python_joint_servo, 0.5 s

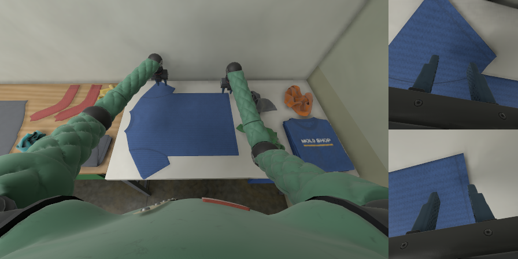R joints 32 8 -14 72 12 -91 11, 921 -224 887, 17 0 -98, 0 -100 0, 44. L joints 49 19 -48 55 41 -77 23, 998 232 888, 17 0 -98, 0 -100 0, 44. Torso joints 931. Base. Head 0 58. Camera 137 1 1674, 52 0 -85, 0 -100 0
right.servo_j([0.553, 0.140, -0.247, 1.250, 0.212, -1.580, 0.190])
right.gripper.move(0.044)
left.servo_j([0.863, 0.339, -0.832, 0.961, 0.719, -1.337, 0.399])
left.gripper.move(0.044)
torso.move(0.931)
base.move(0.000, 0.000, 0.000)
head.move(0.001, 1.013)

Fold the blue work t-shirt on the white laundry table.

right.servo_j([0.618, 0.113, -0.252, 1.057, 0.210, -1.457, 0.166])
left.servo_j([0.925, 0.229, -0.835, 0.682, 0.710, -1.207, 0.292])
head.move(0.002, 1.013)
